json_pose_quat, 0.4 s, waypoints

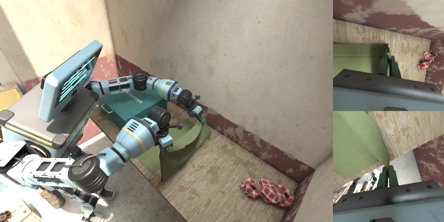R 595 -47 242, 10 -8 -99, 64 -76 13, 5. L 785 319 119, 61 -9 -79, 56 -66 50, 7. Base. Camera 672 -523 924, -11 74 -66, 99 16 2
{"right": {"position": [0.595, -0.047, 0.242], "rotation": [0.054, 0.937, 0.343, 0.036], "gripper": 0.005}, "left": {"position": [0.785, 0.319, 0.119], "rotation": [0.172, 0.868, 0.377, 0.274], "gripper": 0.007}, "base": [0.000, 0.000, 0.000]}

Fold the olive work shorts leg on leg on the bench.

{"right": {"position": [0.557, -0.019, 0.245], "rotation": [0.066, 0.923, 0.376, 0.057], "gripper": 0.007}, "left": {"position": [0.780, 0.324, 0.120]}}
